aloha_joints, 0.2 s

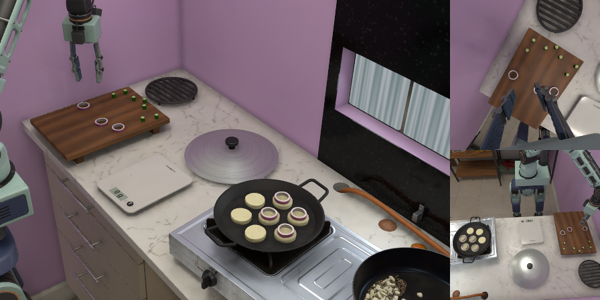R joints -24 38 20 88 -14 53 2, 472 352 188, 4 5 -100, 72 -69 -1, 50. Torso joints 445. Base. Camera -231 -1235 1101, 50 65 -57, 80 -60 2
[-0.423, 0.664, 0.350, 1.540, -0.253, 0.922, 0.035, 0.36, 0.445, 0.000, 0.000, 0.000]

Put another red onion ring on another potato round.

[-0.487, 0.762, 0.349, 1.472, -0.288, 0.889, 0.033, 0.36, 0.445, 0.000, 0.000, 0.000]
